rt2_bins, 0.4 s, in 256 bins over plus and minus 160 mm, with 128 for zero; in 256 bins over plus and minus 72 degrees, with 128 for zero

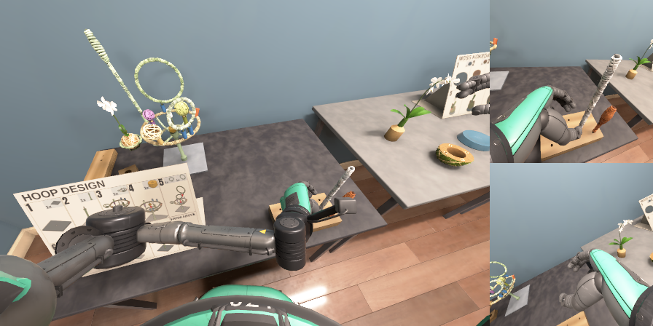R 408 -380 485, 29 79 -54, 94 -34 0, 53, tips 15 13 124, 24 81 125, 7 81 125, -10 40 66, -21 39 59. L 349 -176 214, 22 -67 -71, -96 -29 -3, 38, tips 15 -21 125, 24 -73 125, 6 -74 125, -10 -40 66, -21 -39 59. Base. Head 3 45. Camera 109 3 638, 66 3 -75, 4 -100 0

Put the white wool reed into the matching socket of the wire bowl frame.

0 128 128 128 128 128 128 113 128 128 128 128 128 128 128 128 128 128 128 128 128 128 128 128 126 124 128 128 128 154 128 128 128 128 128 128 128 128 128 128 128 128 128 128 128 128 128 128 128 128
